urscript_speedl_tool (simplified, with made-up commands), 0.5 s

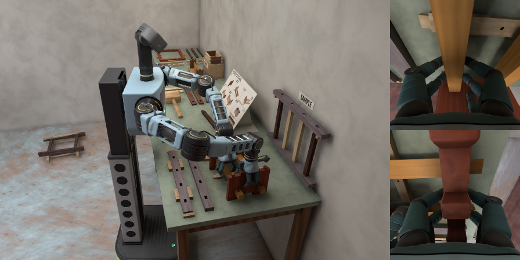R 240 927 1040, 0 100 0, 29 0 -96, 17, tips 18 -15 130, 19 18 130, -19 18 130, -19 -15 130. L 161 952 1110, 11 94 -33, 96 0 29, 29, tips 19 21 130, 19 -24 131, -19 -23 131, -19 22 130. Base. Camera 1010, 0 53 85, 100 0 0

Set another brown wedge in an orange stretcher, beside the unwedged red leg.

right: speedl(in_tool([-0.001, 0.000, -0.119, 0.00, 0.00, 0.00]), a=5)
right: rq_move(181)
right: set_thumb([0.000, -0.013, 0.001])
right: set_index([0.000, 0.011, 0.001])
right: set_middle([0.000, 0.012, 0.001])
right: set_ring([0.000, -0.014, 0.001])
left: speedl(in_tool([-0.026, 0.001, -0.190, 0.00, 0.00, 0.00]), a=5)
left: rq_move(137)
left: set_thumb([0.000, 0.021, 0.000])
left: set_index([0.000, -0.018, 0.000])
left: set_middle([0.000, -0.020, -0.002])
left: set_ring([0.000, 0.021, 0.000])
set_base([0.000, 0.000, 0.000])
